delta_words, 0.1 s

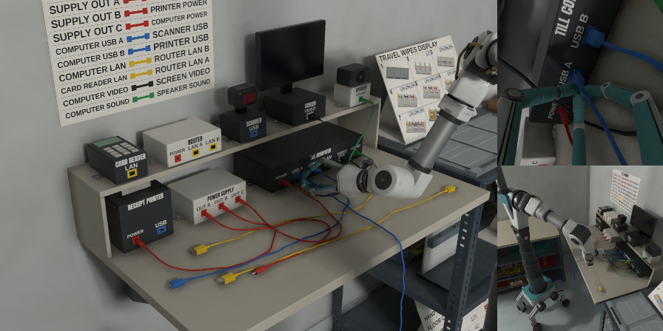R 150 744 1494, -66 32 68, 8 93 -36, 2, tips 0 -10 200, 5 5 199, -5 1 198. Base. Camera 1621, 0 42 91, 100 1 0

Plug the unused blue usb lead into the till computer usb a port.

R right 1 tipaway 0 close 1t500513496i490481492m502501500 B500500500
